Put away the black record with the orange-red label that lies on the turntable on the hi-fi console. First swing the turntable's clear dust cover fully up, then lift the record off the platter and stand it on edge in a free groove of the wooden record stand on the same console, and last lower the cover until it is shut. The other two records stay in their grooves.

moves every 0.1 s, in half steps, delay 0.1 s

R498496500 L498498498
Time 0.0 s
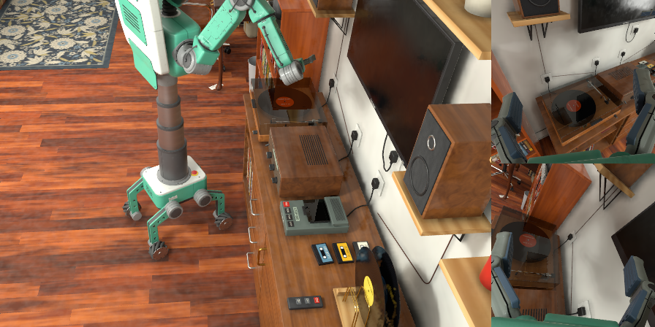C541 R569750705523526594592463488116e510677693 L485733843590520461465480409116e366730910

B498496497
B492487489
R497498494 L497496496 B484475479
B476463470
B471454462
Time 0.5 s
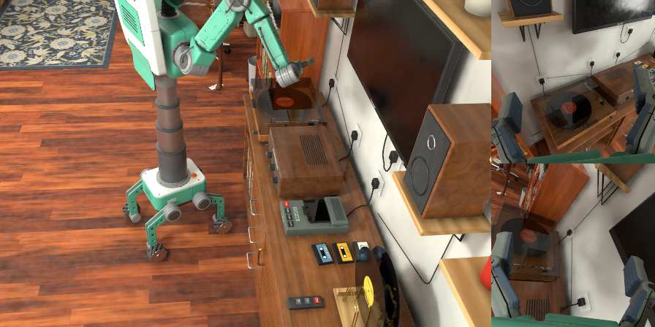C541 R565749694527527592591463484116e507677684 L488734836588520457461479410116e371730906

B467449458
B466448456
B467452458
B471459463
B477468471
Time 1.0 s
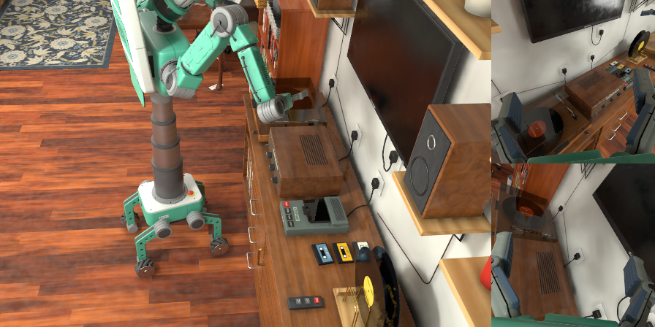C541 R553751635540525588588464470116e494677640 L498733787580521444448480417116e392730880

B485478480
B493490490
B498491492
B499481486
B497465475
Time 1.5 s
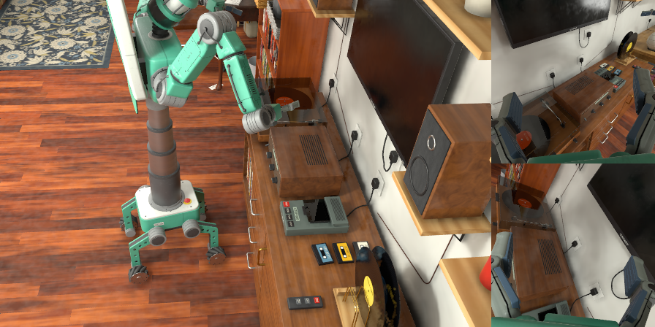C541 R545750621546526585586463465116e485676625 L499734775577520440443479420116e397732870

B494451466
B492441460
B491437457
B491439456
B492446459
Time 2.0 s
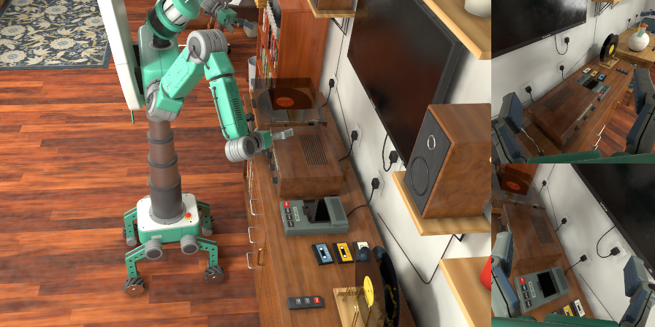C541 R537751573557526578581464453116e479678588 L512733733568521430433480429116e426728844

B494457466
B495471475
B497485485
hold
hold
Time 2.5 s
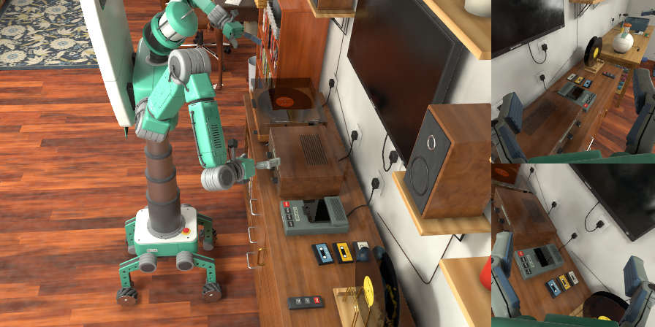C541 R526751545564525573576463446116e467676565 L516733705561521424426480435116e439732823

hold
hold
hold
hold
hold
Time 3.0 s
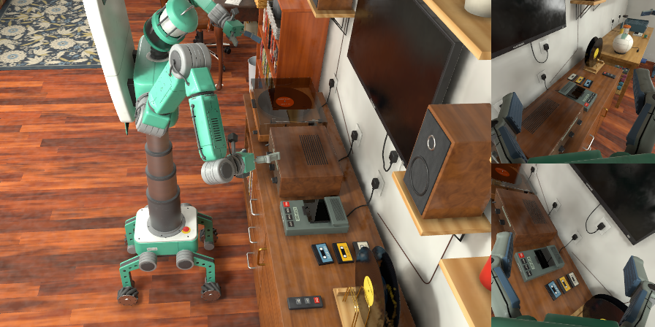C541 R526750548564526572576463447116e468676564 L516734709561520424426479435116e441731823

hold
hold
hold
L516514524508498497460 B500500500
L537532543515496494460
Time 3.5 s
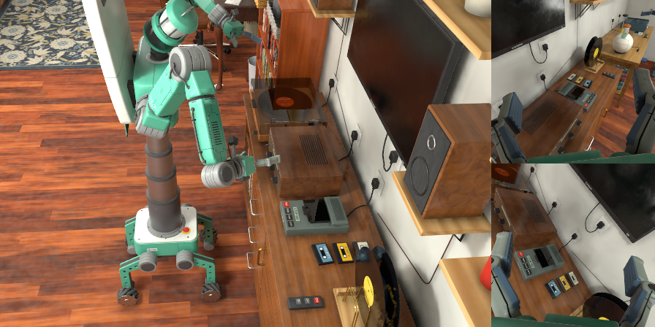C541 R526750546564526573576463446116e468677563 L516734708561521424426480435116e441730823

L553548559521496491460
L556560567525496490500
R498498500 L551572571529494490460
L539580571530492487460
L526586569530492487460
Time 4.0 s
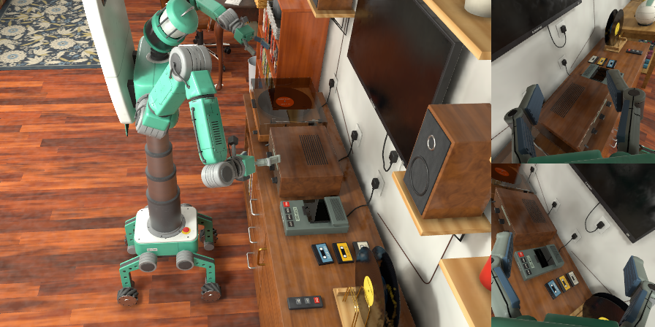C541 R526750546564526572576463446116e468677563 L530749724567531432428501430076e439734824

L518588568530492487460
L514590565530494487468
L509592563532494487500
L503592562532492487500
L499592561532492487500
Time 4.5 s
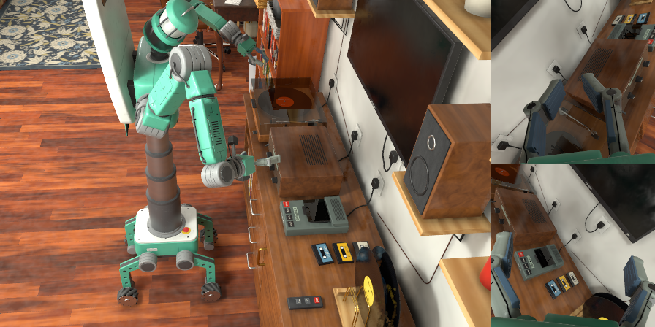C541 R526750546564526572576463446116e468677563 L535774741574540446434529431024e433744827

L493594560532492487500
L488596558532492487500
L484594557534492487500
L480594556536492485500
L473594552536492485500
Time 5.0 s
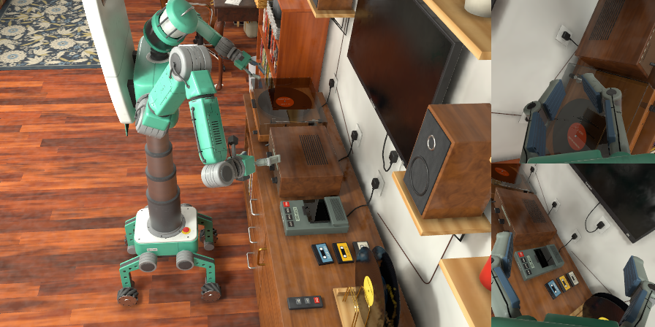C541 R526750546564526572576463446116e468677563 L533800756583544464444556439024e426753828

L469590549536494487500
L467586547536492487500
L464584546536492485500
L464582546536492485500
L466580545536494485500
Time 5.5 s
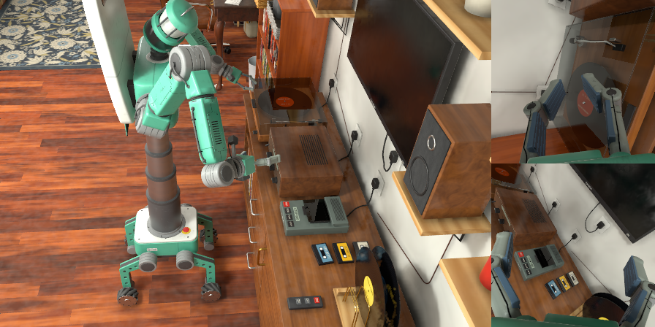C541 R526750547564526572576463446116e468677563 L524824769590541484456579458024e423758829

L468580545536494485500
L468580545536492485500e541532492
L468584545536492487500
L468588543534492487500
L475580538530494487500
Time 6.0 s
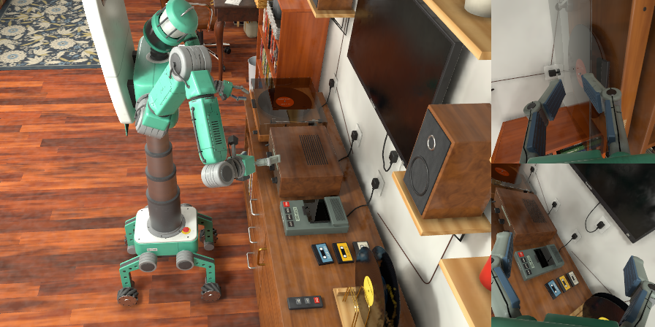C541 R526750547564526572576463446116e468677563 L516847782595531502470594484024e431765827

L480566529525494490500
L488536518515496494500
L493510505
hold
hold
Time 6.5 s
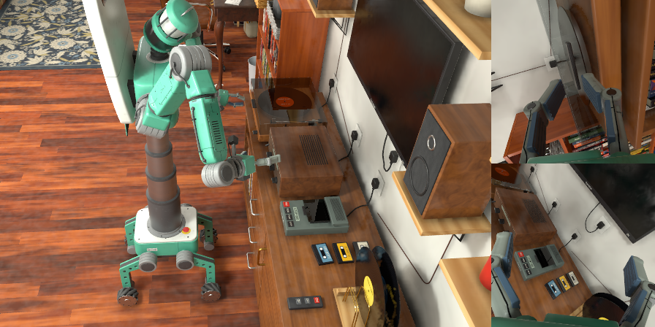C541 R526750547564526572576463446116e468677563 L513858787597524509477597498024e441774823

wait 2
L500496500
hold
L498494500
L498496500
hold
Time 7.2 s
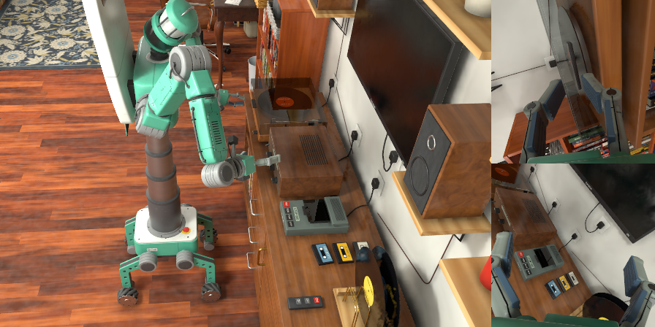C541 R526750547564526572576463446116e468677563 L513858787597524509476597498024e441774823

hold
L512500500
L527504502
L543510502
L551514501
L547512501500500502500
